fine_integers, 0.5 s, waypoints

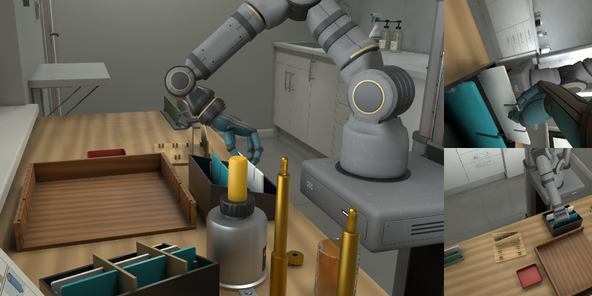R 308 -74 88, -9 48 -87, -100 -4 9, 0, tips 13 32 104, 17 44 105, 4 45 105. Base. Camera 612 788 401, -27 -92 -29, -96 28 1
30780,-7450,8770,-19840,19559,6044,0,1319,3220,10398,1746,4407,10545,383,4494,10473,0,0,0

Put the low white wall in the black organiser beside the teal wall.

30753,-7406,5892,-19912,19571,5787,12,1478,4132,10093,1682,3585,10213,316,4269,10413,6,18,-1
